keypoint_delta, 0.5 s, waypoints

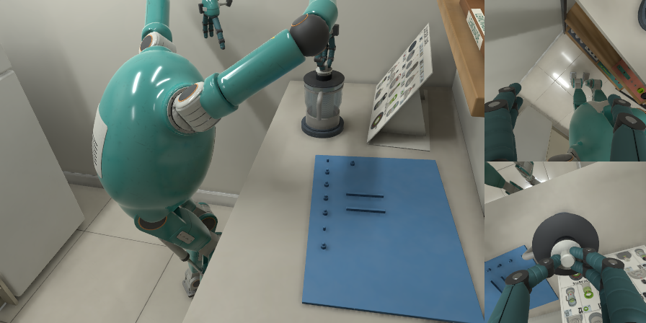R 215 528 1186, 3 100 2, 53 -4 85, 10, tips 0 -13 144, 12 14 146, -12 14 146. L -147 489 1407, 0 100 0, 40 0 -92, 126, tips 0 75 145, 12 -74 147, -12 -74 147. Base. Camera 767, -6 60 80, 100 9 0

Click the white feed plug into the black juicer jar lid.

R503507498501500512490501494t500527485i500477488m500477489 L500500500 B500500500
